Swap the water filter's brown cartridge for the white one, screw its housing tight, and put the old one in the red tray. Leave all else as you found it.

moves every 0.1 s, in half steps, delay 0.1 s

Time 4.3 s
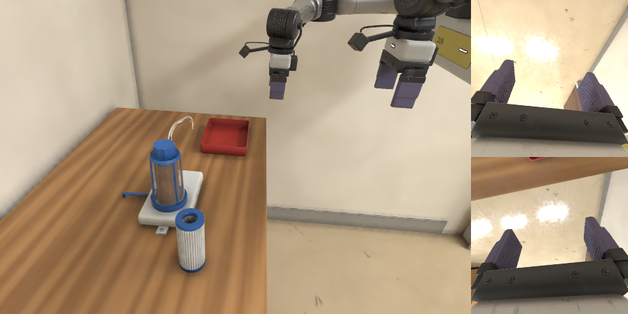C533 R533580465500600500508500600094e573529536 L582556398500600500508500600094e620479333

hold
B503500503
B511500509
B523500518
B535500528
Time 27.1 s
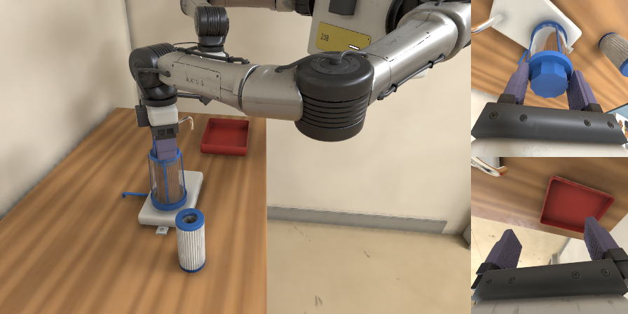C533 R486580462500600500462500593094e469528541 L465589394500600500534500406057e536540353

L500500500500492500460
L500500500500452500490
L500500500500410500490e502504500
L500500500500388500490
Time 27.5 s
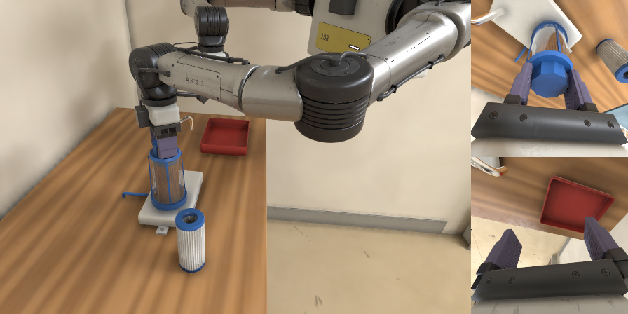C533 R486580462500600500462500593094e469528541 L465589394500600500545500411049e536540353

L500500500500384500500
L500500500500386500500
L500500500500386500500
L500500500500384500500e502510502
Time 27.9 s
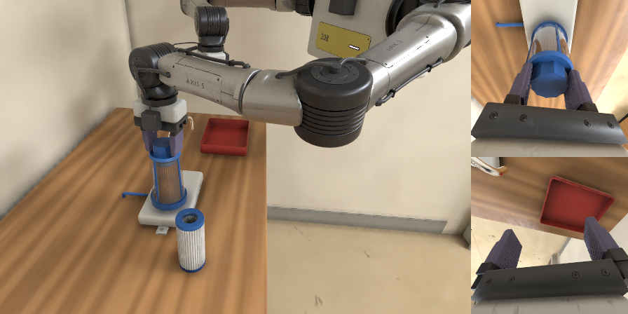C533 R486580462500600500462500593094e469528541 L465589394500600500596500472049e536542354

L500500500500384500500
L500500500500384500500
L500500500500384500500
L500500500500384500500e502510502
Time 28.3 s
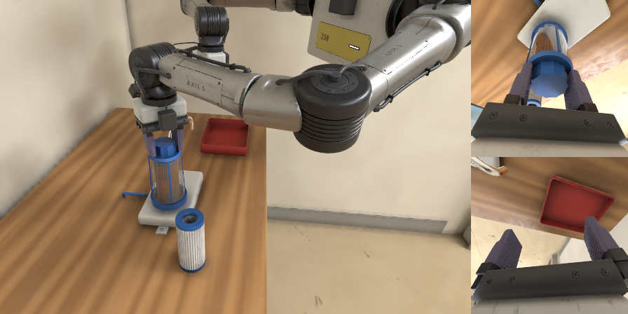C533 R486580462500600500462500593094e469528541 L465589394500600500585500553049e536545354

L500500500500384500500
L500500500500384500500
L500500500500386500500
L500500500500386500500
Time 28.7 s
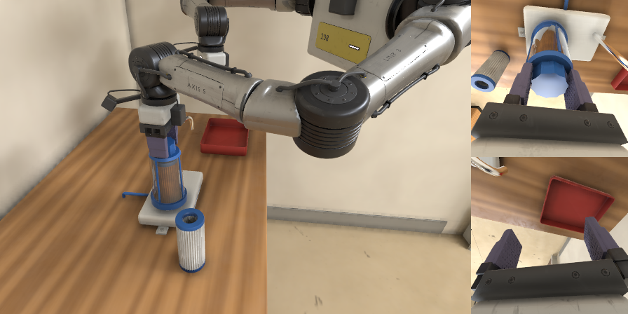C533 R486580462500600500462500593094e469528541 L465589394500600500507500600049e537548355

L500500500500384500500e501512504
L500500500500384500500
L500500500500384500500
L500500500500386500500
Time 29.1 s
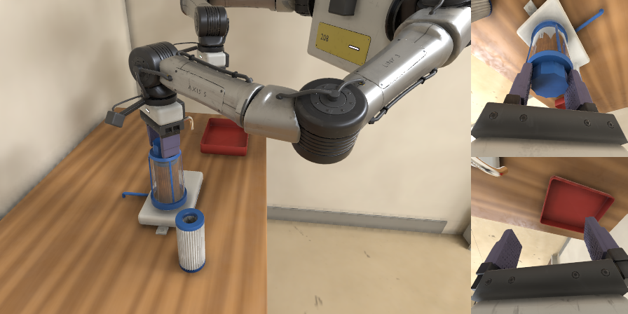C533 R486580462500600500462500593094e469528541 L465589394500600500431500572049e537551356

L500500498500384500500
L500500498500384500500
L500500498500384500500e501516510
L500500498500386500500
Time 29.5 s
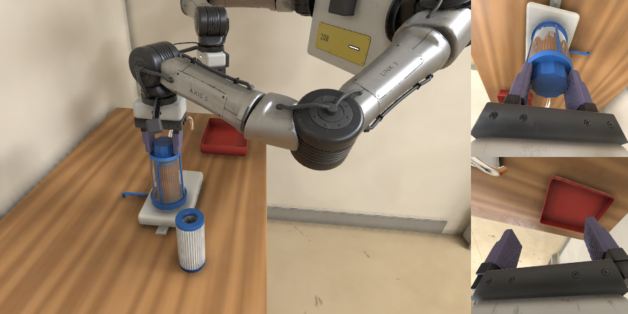C533 R486580462500600500462500593094e469528541 L465589394500600500400500497049e537556358

L500500498500392500510
L500500500500428500509
L500500500500470500500
L500500498500494500500
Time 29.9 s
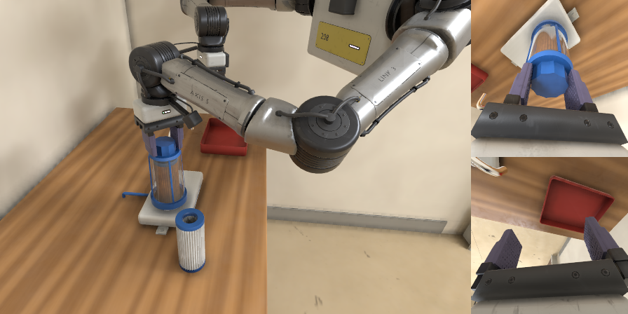C533 R486580462500600500462500593094e469528541 L465589394500600500420500440049e538560361

hold
hold
hold
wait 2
L500500502500546500500
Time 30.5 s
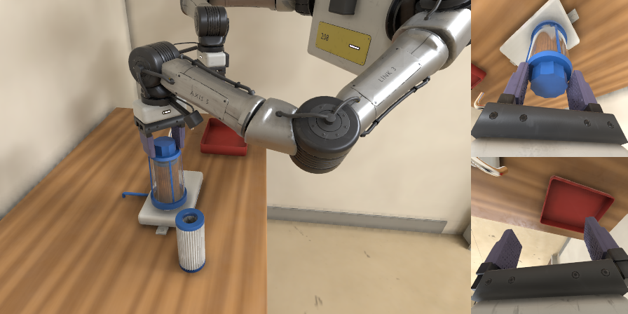C533 R486580462500600500462500593094e469528541 L465589394500600500422500438058e538560361

L500500502500592500500e498478486
L500500500500614500500
L500500498500614500500
L500500500500616500500
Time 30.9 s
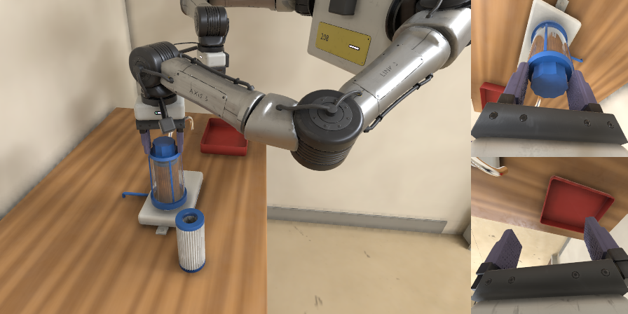C533 R486580461500600500462500593094e469528541 L465589394500600500400500496058e538556359

L500500500500616500500
L500498500500614500500e495474491
L500500500500616498500
L500500500500616500500
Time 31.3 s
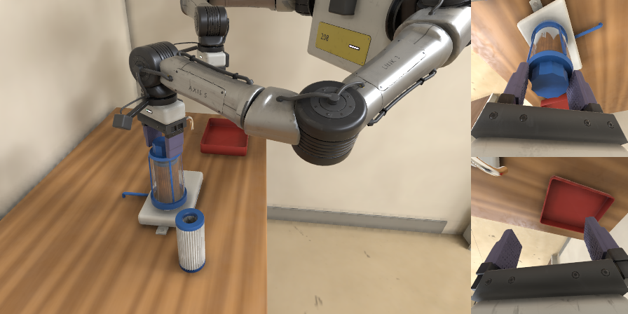C533 R486580462500600500462500593094e469528541 L465589394500600500430500571058e537552357

L500500500500616500500
L500500500500614500500
L500500500500616500500
L500500500500616500500e497476492
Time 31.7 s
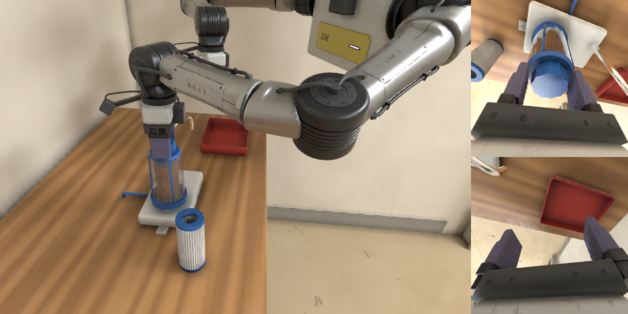C533 R486580462500600500462500593094e469528541 L465589394500600500506500600058e537549355

L500500500500616500500
L500498498500616500500
L500500500500614500500
L500500500500614500500
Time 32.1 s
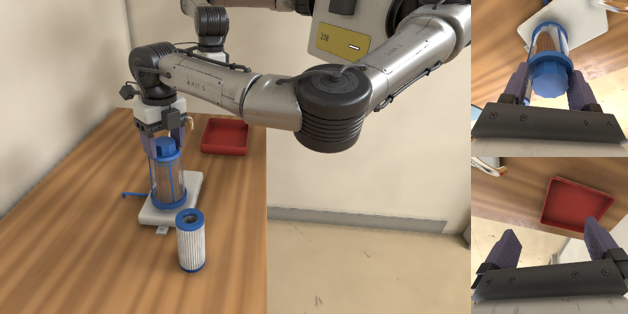C533 R486580462500600500462500593094e469528541 L465589394500600500579500562058e536545354

L500500500500608500460
L500500500500572500460
L500500500500532500460
L500500500500508500460
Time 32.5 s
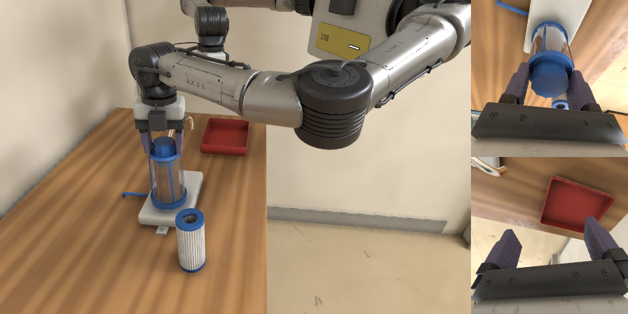C533 R486580462500600500462500593094e469528541 L465589394500600500600500504051e536543354

L500498500500492500460
L500498500500452500490
L500498500500410500490e498504502
L500496500500388500490
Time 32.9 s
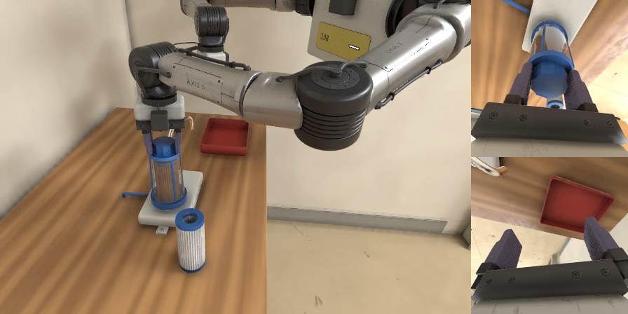C533 R486580462500600500462500593094e469528541 L465589394500600500599500515048e536544354

L500496500500386500500
L500496500500384500500
L500494500500384500500e499508504
L498494500500384500500
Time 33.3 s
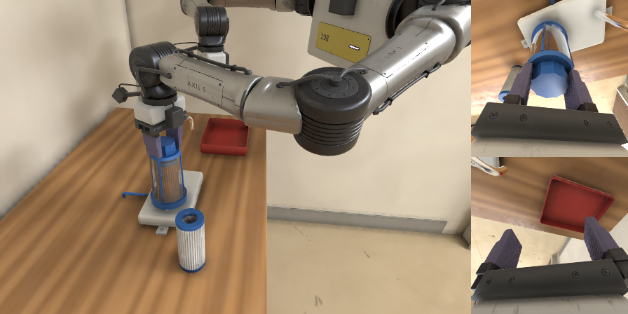C533 R486580462500600500462500593094e469528541 L465589394500600500556500583048e537546354

L498492500500384500500
L498492500500384500500
L498492500500384500500
L498492498500384500500e501510504
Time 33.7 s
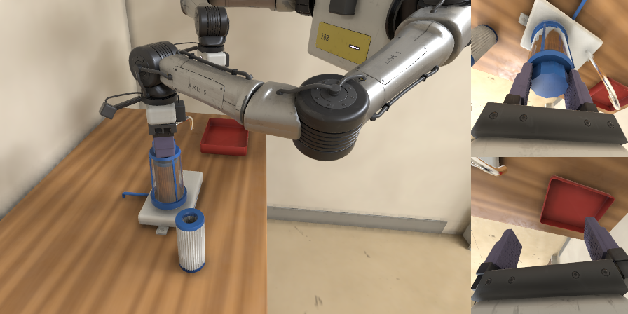C533 R486580462500600500462500593094e469528541 L465589394500600500476500597048e537549355

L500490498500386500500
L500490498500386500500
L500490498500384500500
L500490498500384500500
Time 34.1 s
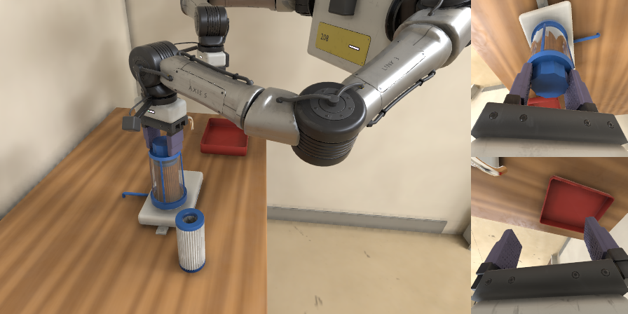C533 R486580462500600500462500593094e469528541 L465589394500600500408500538048e537553357

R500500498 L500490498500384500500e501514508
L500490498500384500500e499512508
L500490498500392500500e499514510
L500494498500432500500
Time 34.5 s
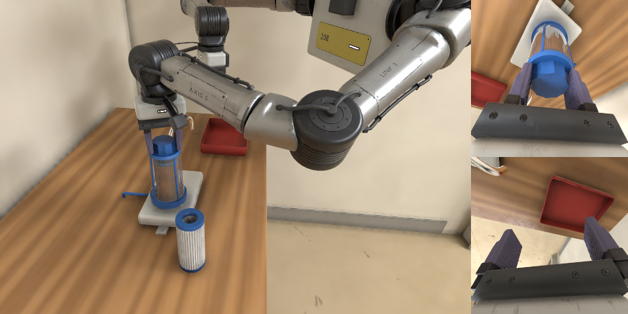C533 R486580462500600500462500593094e469528541 L465588394500600500410500457048e537557359

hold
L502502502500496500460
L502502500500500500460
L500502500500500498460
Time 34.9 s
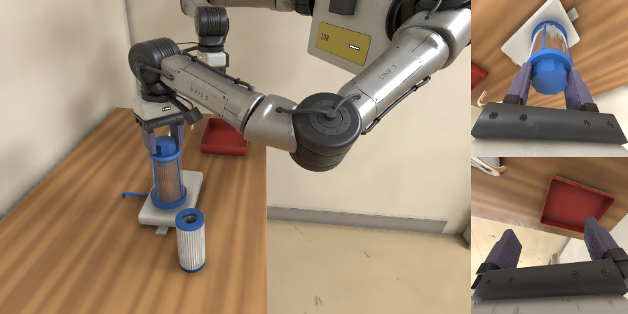C533 R486580462500600500462500593094e469528541 L465587394500600500421500439050e538558360

L500502500500500498490
L500502500500500500490
L500502500500500500490
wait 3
L500502500500500500510
L500502500500500500509
hold
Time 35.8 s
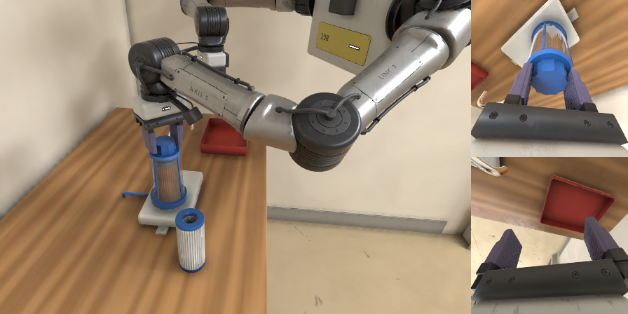C533 R486580461500600500462500593094e469528541 L465587394500600500421500439048e537558360

hold
hold
hold
L500500500500518500500
L500504500500552500500
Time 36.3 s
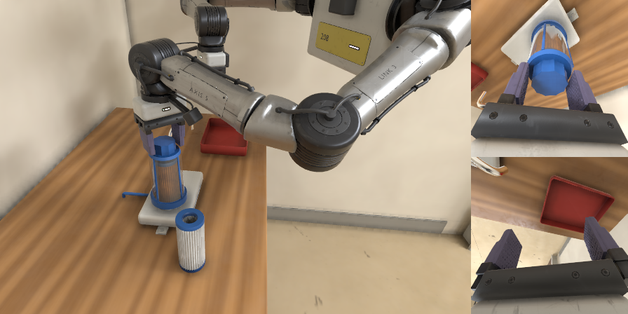C533 R486580461500600500462500593094e469528541 L465587394500600500421500439057e537558360

L500506498500578500500
L500506498500586500500
L500502500500568500460
L500502502500534500460
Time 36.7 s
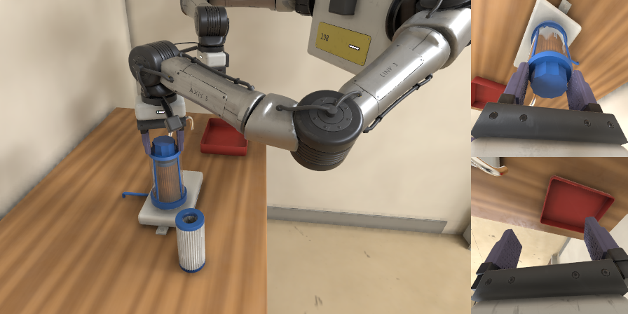C533 R486580461500600500462500593094e469528541 L465589394500600500402500483057e538556359

L500500500500508500460
hold
L500500500500500500460
L500500500500500500490
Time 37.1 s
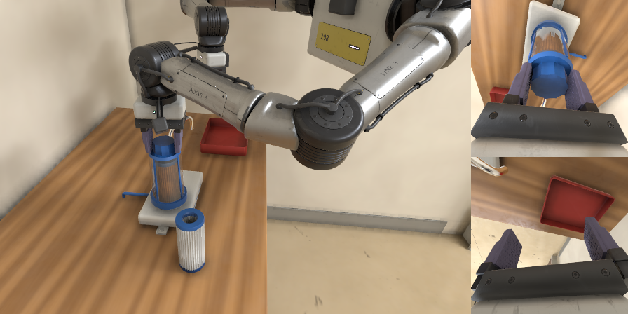C533 R486580462500600500462500593094e469528541 L465589394500600500400500497049e538556358

L500500500500492500490
L500500500500476500490e498498500
L500498500500466500500
L500496498500460500500
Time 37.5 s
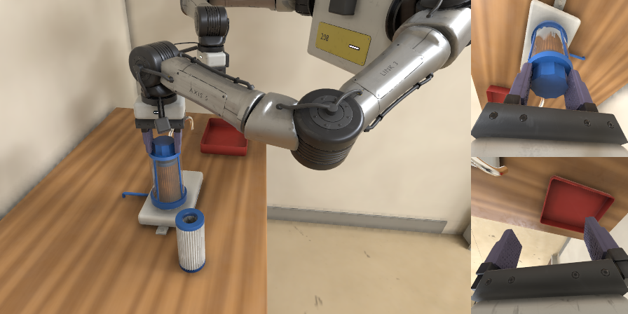C533 R486580461500600500462500593094e469528541 L465589394500600500400500493049e537556358

L500494500500456500500
L500492500500454500500
L500492500500462500500
hold
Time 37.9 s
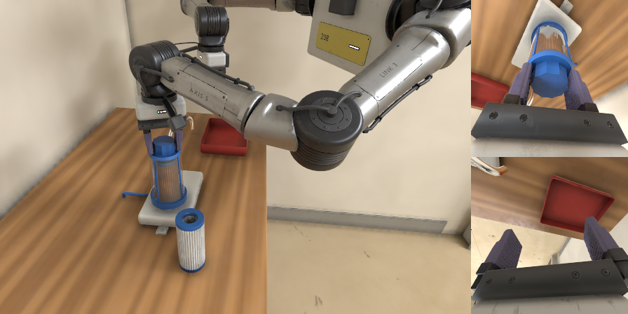C533 R486580462500600500462500593094e469528541 L465588394500600500406500466049e537557359

hold
hold
hold
L500478500
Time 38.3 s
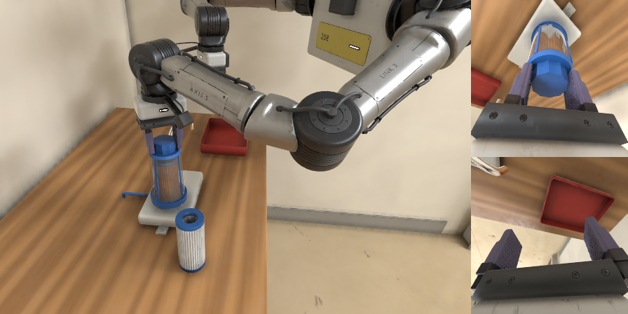C533 R486580461500600500462500593094e469528541 L465588394500600500410500457048e538557359

L500454500e491472493
L498424498500504500500e485438482
L498404498500508500500e484408474
L500388500500518500500e484388474
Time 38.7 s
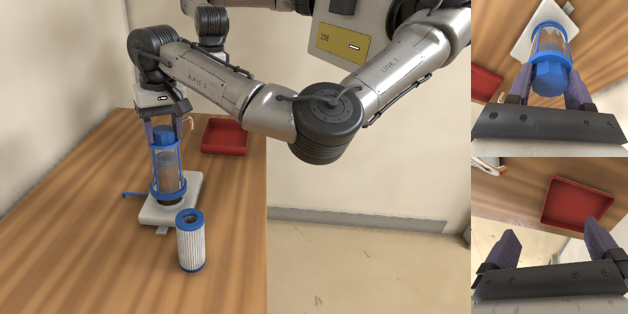C533 R486580462500600500462500593094e469528541 L465582394500600500410500457048e536551357

R497500496500500500481 L499392496500526500500e493388477
R493500481 L501412480500532500500e501400478
R486502457 L502434455500534500500e513424474
R478504426 L506460425500536500500e526458466
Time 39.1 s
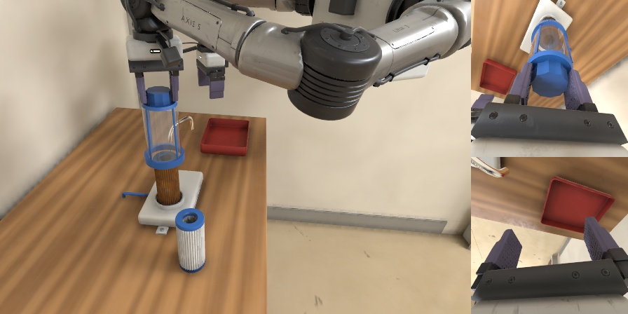C533 R485580460500600500462500593092e468528540 L465558393500600500403500474048e534529352

R469504407 L507476400500538500500
R466502398 L509492390500538500500
R466502396 L507496388500538500500
R466504396 L507500390500538500500
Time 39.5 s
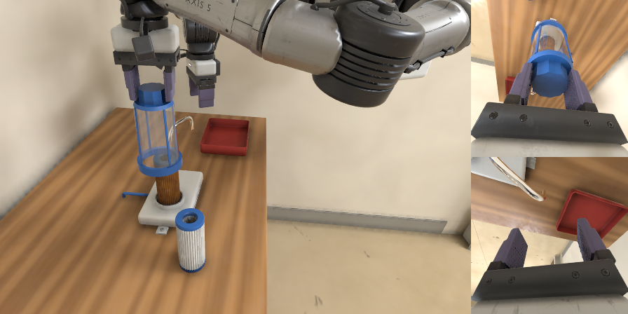C533 R480581442500600500462500593075e467528523 L467552374500600500400500501048e541523345

R466504396 L507500388500538500500
R466504396 L507504390500538500500
R466504396 L507510390500538500500e525490478
R466508396 L508526394498538500500
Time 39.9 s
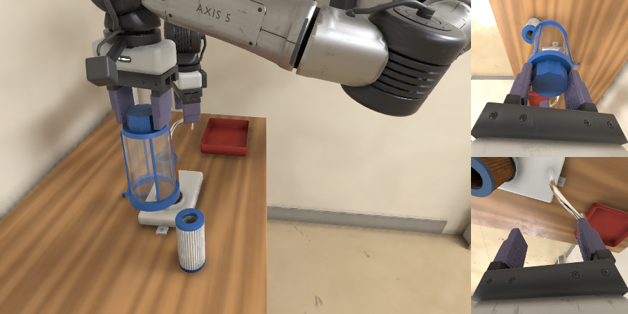C533 R474582423500600501462500593075e469529502 L469552354500600500403500525048e548523339

R466514398 L509542400498538500500
R470530411 L507566416500538500500
R476548431 L505582435500536500500
R486568457 L504598457498534500500
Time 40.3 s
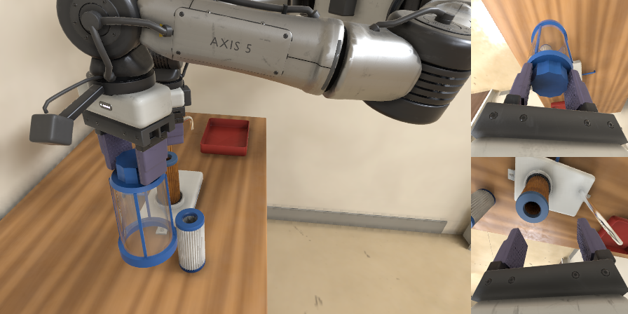C533 R467585400501600501462500593075e477532480 L471561330500600500415500553048e552525336

R494576483498500502487 L503606475498530500500
R498568498 L501610490500522500500
R498548502 L498604500500514500500
R500524498 L498584502
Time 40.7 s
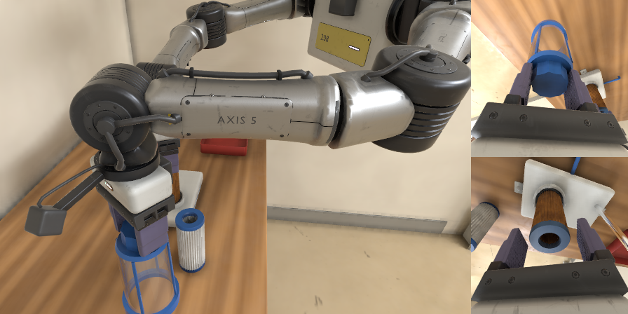C533 R465598394500600500462500593074e483539473 L472580323500600500428500569048e553535337

R500510498 L498560500
L500538498
L500522500
L500510502
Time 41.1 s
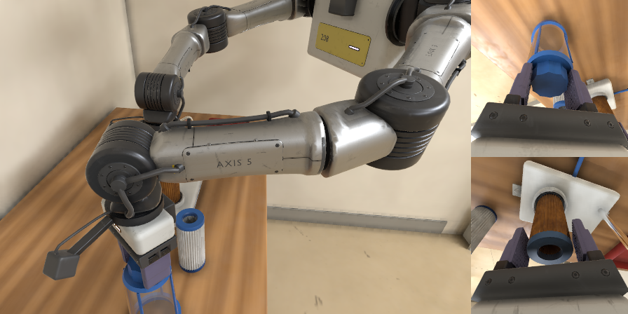C533 R465603394500600500462500593062e483541472 L472597323500600500430500572048e552542339

hold
hold
hold
R500498500500500500460 L500500500500500500514
R500498500500500500460
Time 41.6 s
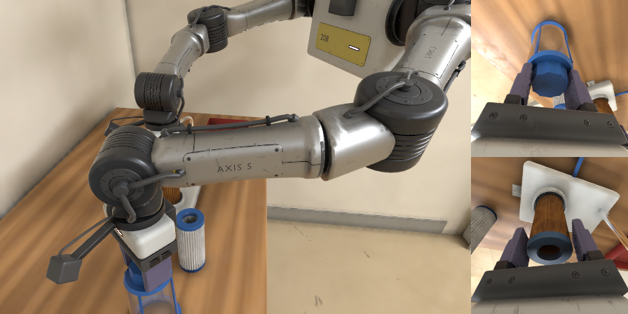C533 R465603394500600500462500593062e483541472 L472598323500600500430500572048e552542339

R500500500500500500460
hold
hold
R500500500500500500460
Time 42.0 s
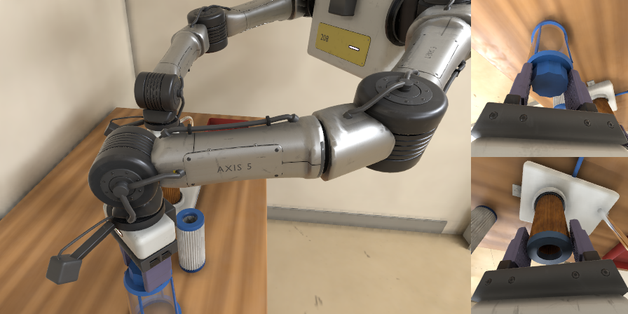C533 R465602394500600500462500593054e483541472 L472598323500600500430500572048e552542339

R500500500500500500490
R500500500500500500490
R500500500500500500490
hold
R500488500 L498488500500500500515
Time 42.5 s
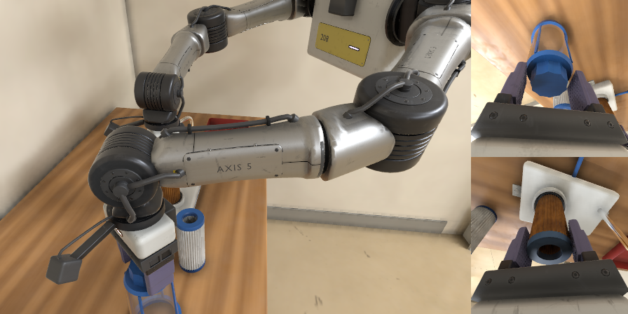C533 R465602394500600500462500593053e483541472 L472598323500600500430500572062e552542339

R500470500 L500468500
R505456503 L503456508
R516454512 L509460523
R536464529 L519478550
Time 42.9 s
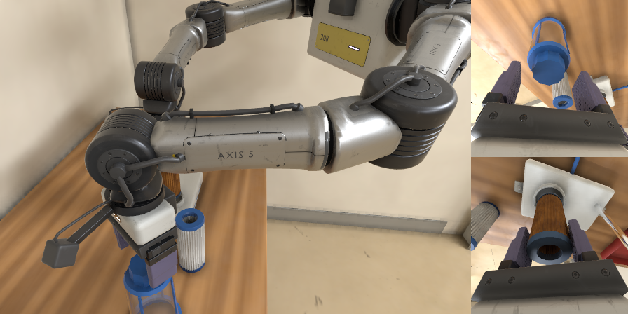C533 R466596395500600500462500593053e482538474 L472592325500600500430500572077e553540338

R561480550 L531502581e534502479
R578494566 L540520600
R583500574 L543526605
R575502581 L539526592
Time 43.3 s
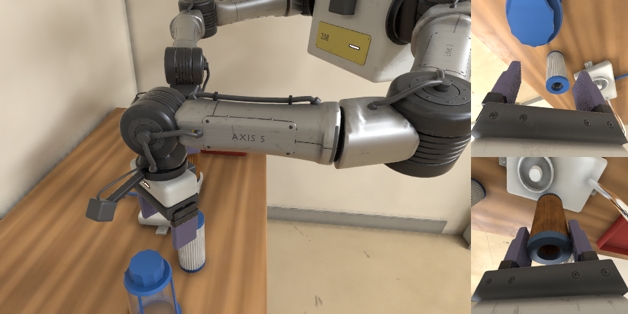C533 R479592406499600499462500593053e476535485 L478592342500600499430500572077e559540334

R565504590 L528520573
R552504598 L518514546
R542506603502500498500 L507506521
R530506605
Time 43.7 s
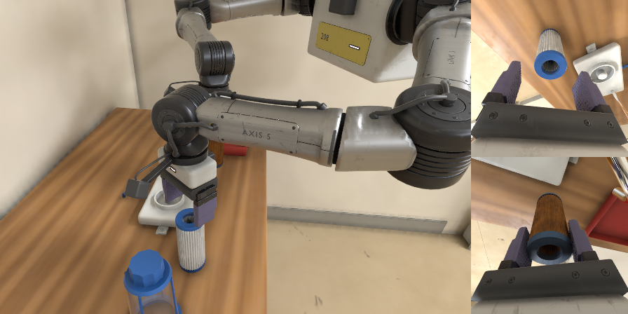C533 R491593425499600499462500593053e470535501 L484596355500600499430500572077e562544333

R523508608
R517508611
R513510611
R511510612
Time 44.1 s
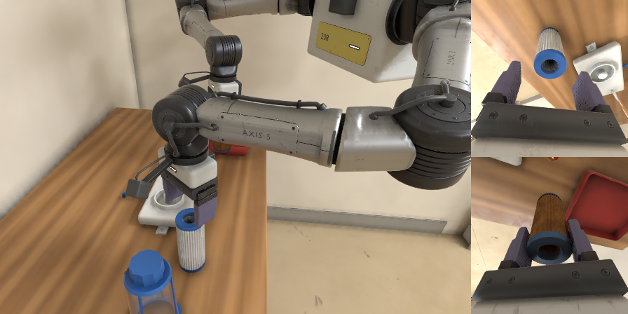C533 R495594447500600500462500593053e468536521 L483596355500600500430500572077e562544333

R509510612
R509508612
R509508610
R507508596
